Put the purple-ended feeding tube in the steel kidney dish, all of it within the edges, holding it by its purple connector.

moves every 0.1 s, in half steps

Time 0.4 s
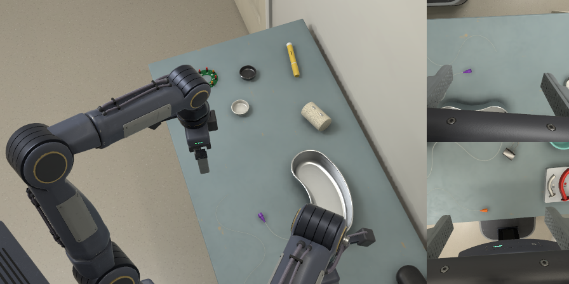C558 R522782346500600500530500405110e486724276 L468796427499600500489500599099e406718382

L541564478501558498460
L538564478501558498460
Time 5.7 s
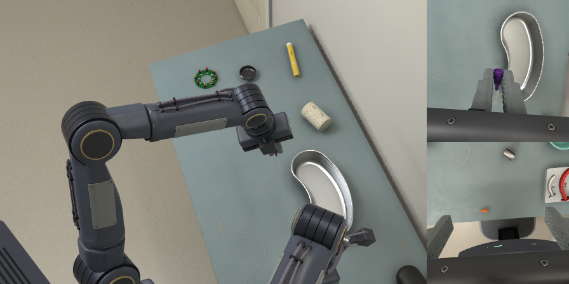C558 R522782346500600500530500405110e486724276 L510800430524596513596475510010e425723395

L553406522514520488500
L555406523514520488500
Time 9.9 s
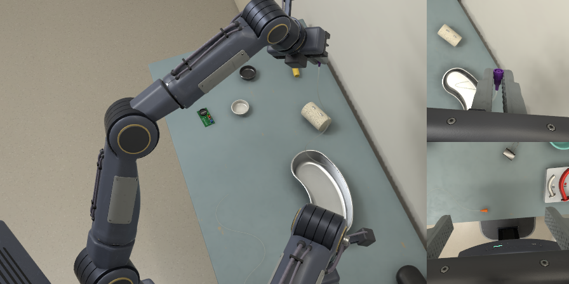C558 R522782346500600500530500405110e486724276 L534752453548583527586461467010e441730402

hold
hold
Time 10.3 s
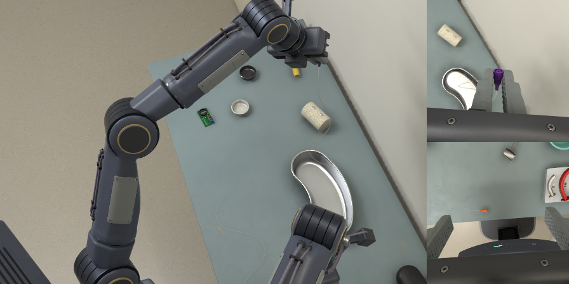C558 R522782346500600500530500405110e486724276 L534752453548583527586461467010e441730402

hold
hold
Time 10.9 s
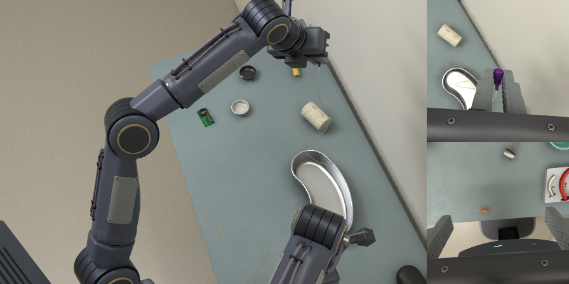C558 R522782346500600500530500405110e486724276 L534752453548583527586461467010e441730402

hold
hold
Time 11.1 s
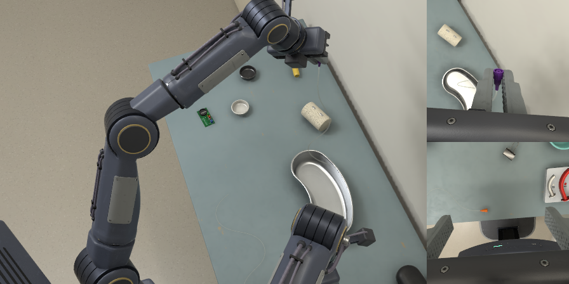C558 R522782346500600500530500405110e486724276 L534752453548583527586461467010e441730402

hold
hold
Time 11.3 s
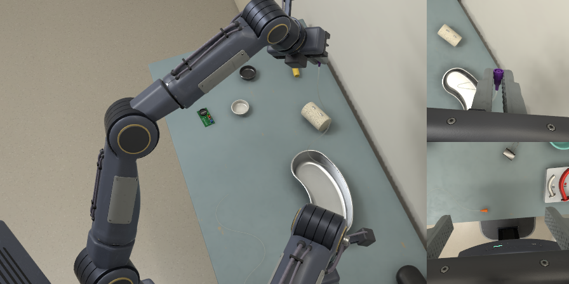C558 R522782346500600500530500405110e486724276 L534752453548583527586461467010e441730402

hold
hold
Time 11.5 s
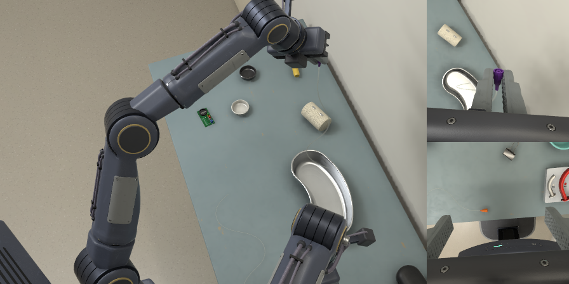C558 R522782346500600500530500405110e486724276 L534752453548583527586461467010e441730402

L511532506496494502500
L524568515489488504500
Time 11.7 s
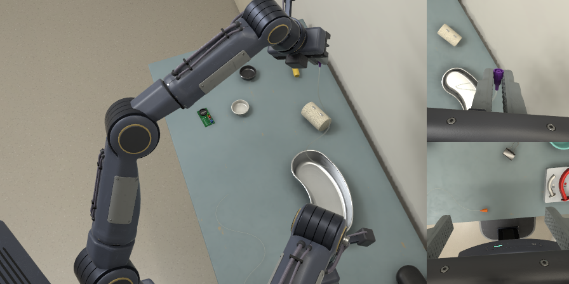C558 R521782346500600500530500405110e486724276 L535755454547584526587461469010e442731402

L530590520485486507500
L525596516485484507500
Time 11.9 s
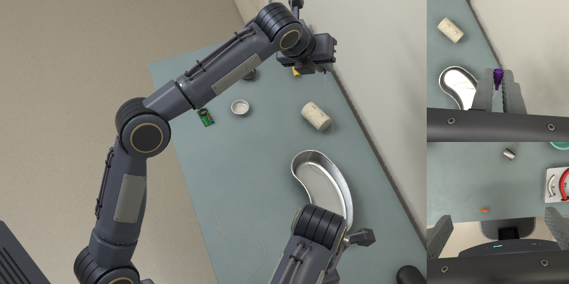C558 R522782346500600500530500405110e486724276 L538765457544587524589462476010e447735405

L515596506488486509500
L506594495490490510500
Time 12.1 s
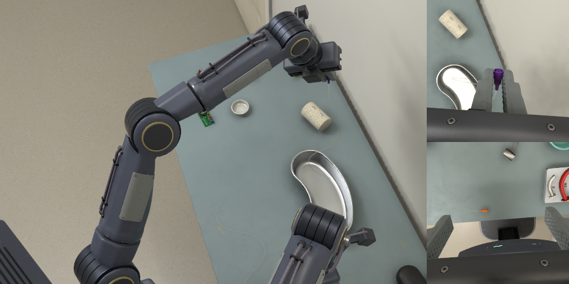C558 R522782346500600500530500405110e486724276 L540776458539589522592464483010e450738407

L499592487492496511500
L494592481493500512500
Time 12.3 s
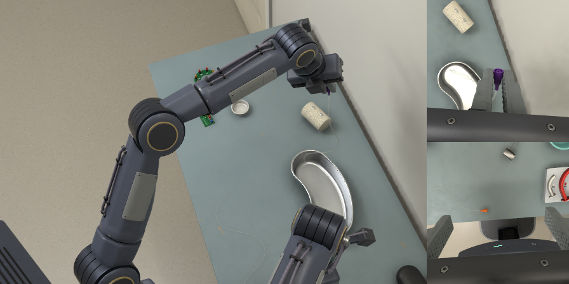C558 R522782346500600500530500405110e486724276 L541786457535591520593467486010e451740408

L489592474493502512500
L488588469496506512500
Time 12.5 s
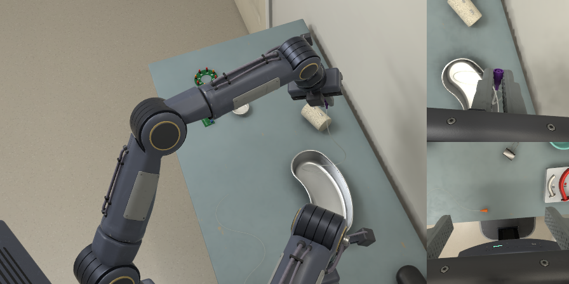C558 R522782346500600500530500405110e486724276 L540797454531594517595471486010e452741409

L489584467496508512500
L489582464498510513500
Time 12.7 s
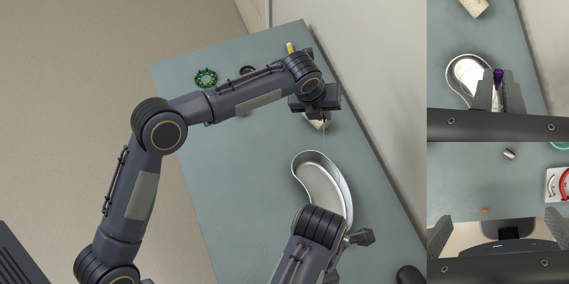C558 R522782346500600500530500405110e486724276 L539806451527595515595475483010e452742409

L490580466499512512500e511520513
L493572465497512510500e513522512
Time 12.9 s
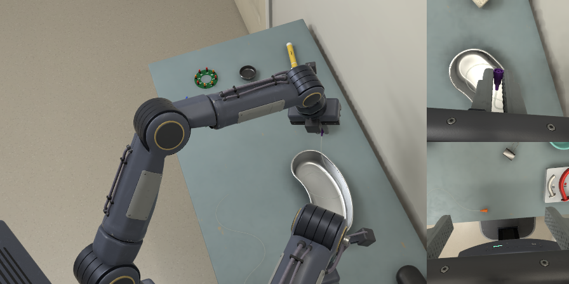C558 R522782346500600500530500405110e486724276 L538815448523596513596480479010e453743410

L497572468497512510500
L499568467497512510500
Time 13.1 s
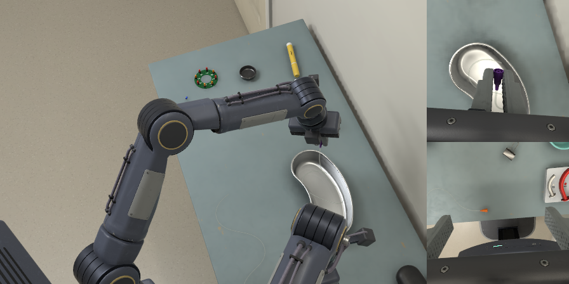C558 R522782346500600500530500405110e486724276 L538824444520597511595483475010e455746411

R498500496 L501564471497508510500
L502560474497506508500
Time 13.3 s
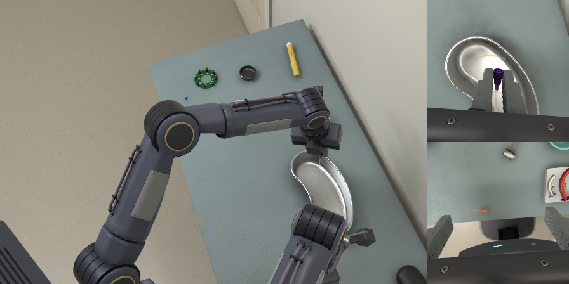C558 R522782346500600500530500405110e486724276 L538831441516598509595487472010e458748412

L505554476497504508500
L504552478495500506500
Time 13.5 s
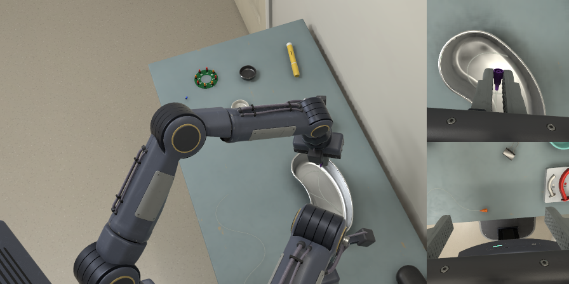C558 R521782346500600500530500405110e486724276 L539838439513599508595489471010e461751412

L503548480496494505500
L500544480496490505500
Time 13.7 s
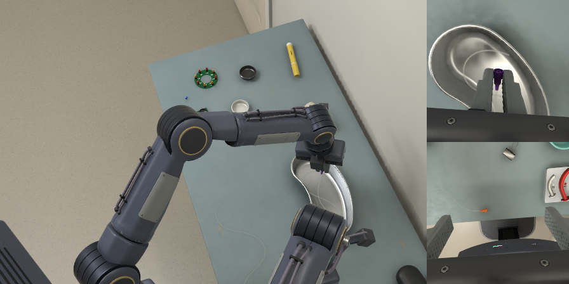C558 R522782346500600500530500405110e486724276 L539843437511599506596491473010e463754413

L499540482496488505500
L496536485496486505500
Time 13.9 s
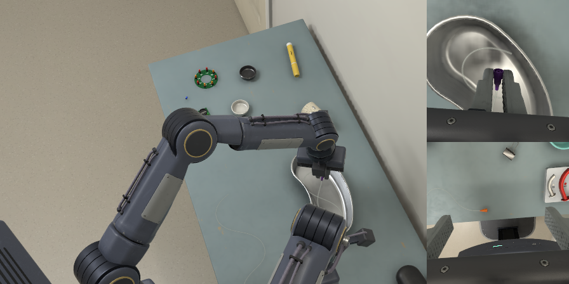C558 R521782346500600500530500405110e486724276 L539848435509599505597492477010e465756412

L493530490498488503500
L492524491498490503500
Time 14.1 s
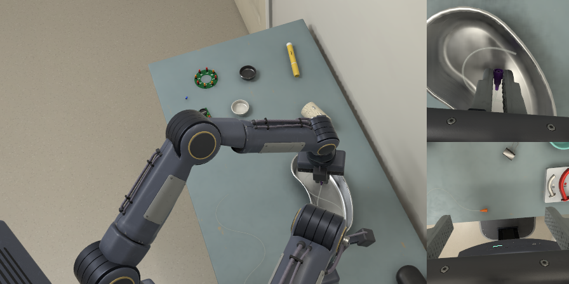C558 R522782346500600500530500405110e486724276 L539852434507600504598494482010e467757412

L495514494
L500504497500498500500
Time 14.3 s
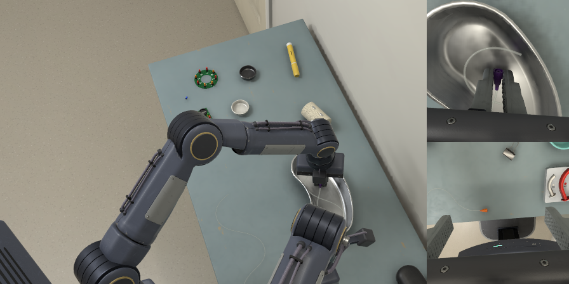C558 R522782346500600500530500405110e486724276 L538854434506600504599494484010e467758412

L498498499
hold
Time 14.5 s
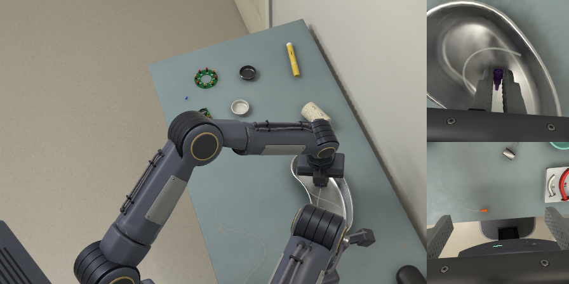C558 R522782346500600500530500405110e486724276 L538854434506600504599494485010e467758412

L498498499500500500515
hold
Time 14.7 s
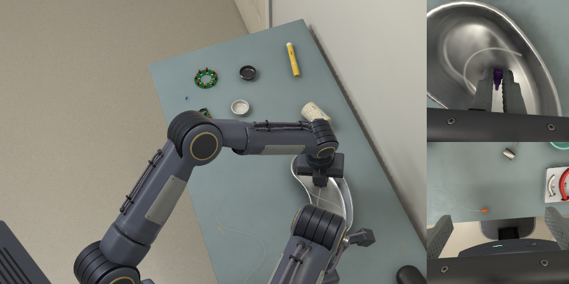C558 R521782346500600500530500405110e486724276 L538854434506600504599494485010e467758413

hold
hold
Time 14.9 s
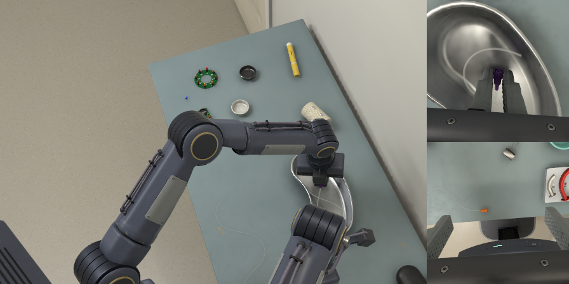C558 R522782346500600500530500405110e486724276 L538854434506600504599494485017e467759413

hold
hold
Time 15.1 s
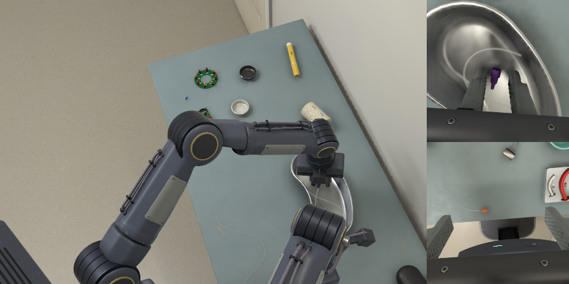C558 R522782346500600500530500405110e486724276 L538854434506600504599494485025e467759413

L500492497
L500470497
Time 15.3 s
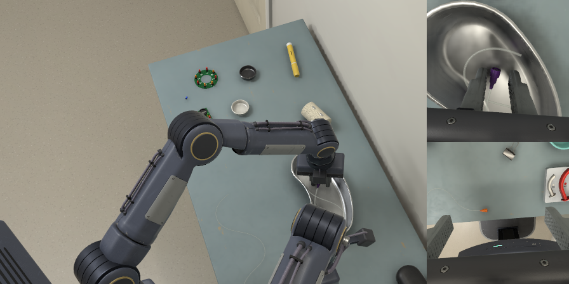C558 R522782346500600500530500405110e486724276 L538853434506600504599494485025e467758412

L497442498
L495422496
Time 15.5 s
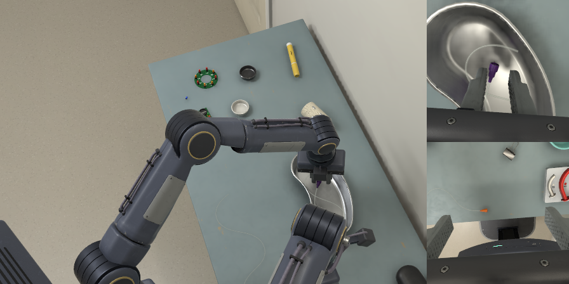C558 R522782346500600500530500405110e486724276 L538848434507600504599494485025e466755412

L495416494
L488412489
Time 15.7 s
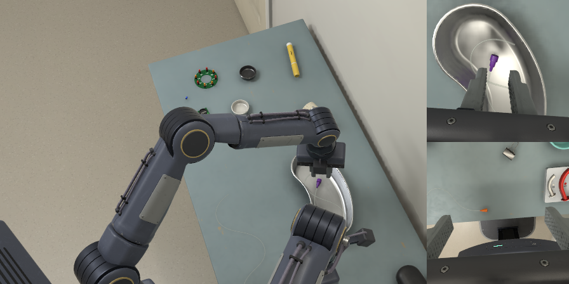C558 R521782346500600500530500405110e486724276 L537839433507600504599494485025e463751410

L481414486
L476424485
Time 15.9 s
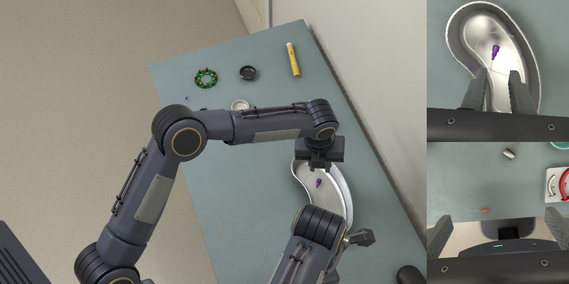C558 R522782346500600500530500405110e486724276 L536829432507600504599494485025e460746409

L478438486
L486464489
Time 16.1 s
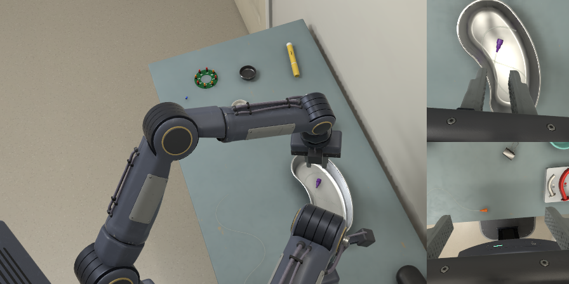C558 R521782346500600500530500405110e486724276 L533823431507600504599494485025e456743407

hold
L500498497
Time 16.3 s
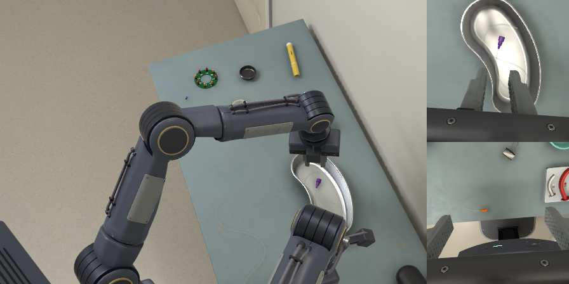C558 R521782346500600500530500405110e486724276 L533821430507600504599494485025e456742407

hold
hold
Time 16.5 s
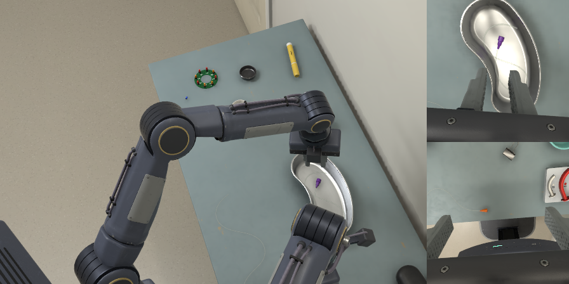C558 R522782346500600500530500405110e486724276 L533821430506600504599494485025e456742407

hold
hold
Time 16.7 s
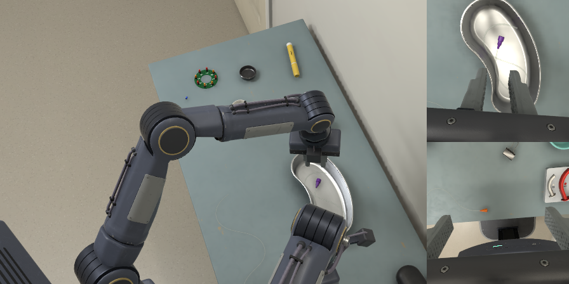C558 R522782346500600500530500405110e486724276 L533821430506600504599494485025e456742407

hold
hold
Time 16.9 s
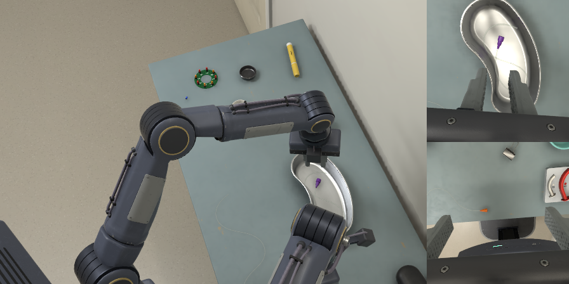C558 R522782346500600500530500405110e486724276 L533821430506600504599494485025e456742407

hold
hold
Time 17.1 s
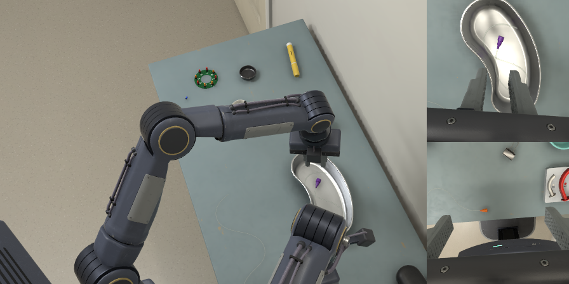C558 R522782346500600500530500405110e486724276 L533821430506600504599494485025e456742407

hold
hold
